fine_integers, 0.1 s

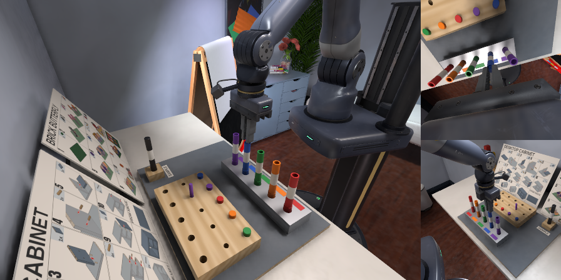R 432 166 176, -1 -1 -100, 33 -94 1, 9. Base. Camera 613 640 471, -14 -84 -52, -98 18 -3
43184,16560,17598,30881,5312,-140,851,0,0,0

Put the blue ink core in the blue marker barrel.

43197,16556,17088,30888,5313,-104,0,-5,-9,1
